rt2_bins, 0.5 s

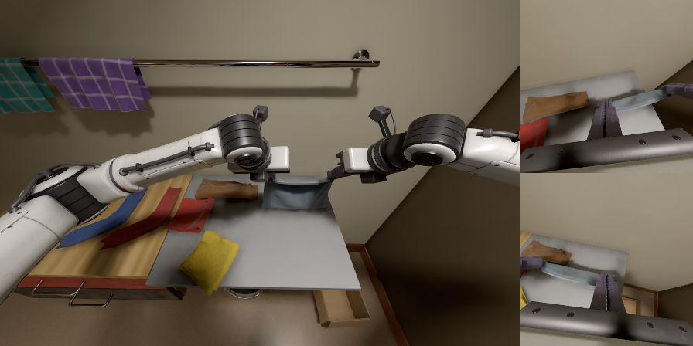R 529 -216 958, 58 16 -80, 12 -99 -11, 4. L 531 -32 959, 56 -23 -79, -17 -97 17, 3. Base. Head 0 42. Camera 154 0 1304, 74 0 -67, 0 -100 0

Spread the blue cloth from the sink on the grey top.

0 98 128 98 128 142 126 248 99 128 98 128 140 129 255 128 128 128 128 128
